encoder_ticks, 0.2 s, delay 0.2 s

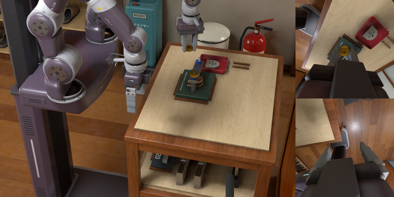R joints -3 -13 29 125 0 40 4, 298 -175 195, -1 0 -100, 0 -100 0, 94. L joints 16 10 30 104 0 36 98, 391 282 138, -1 0 -100, 91 41 -1, 31. Torso joints 683. Base. Camera 659 -1408 1162, -20 77 -60, 97 25 -1
2009,1898,2375,3467,2046,2503,2088,94,2226,2164,2392,3226,2047,2462,3167,31,683,0,0,2048

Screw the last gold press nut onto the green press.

2010,1898,2375,3467,2047,2503,2087,94,2171,2230,2365,3148,2055,2503,3768,1,683,0,0,2048
